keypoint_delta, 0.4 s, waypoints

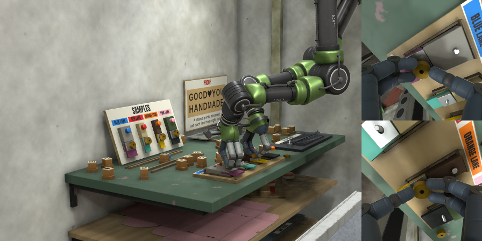R 248 400 1720, -4 100 6, -49 -7 87, 17, tips 0 -18 128, 12 15 130, -12 16 130. L 146 400 1571, 1 100 -7, -30 7 95, 16, tips 0 18 127, 12 -15 129, -12 -16 130. Base. Camera 435, 0 16 99, 100 1 0

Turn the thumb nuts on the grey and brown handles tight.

R493501501484499510543502483t500506498i500496498m500494497 L501498500508499509486500496t500501500i500498500m500498500 B500500500
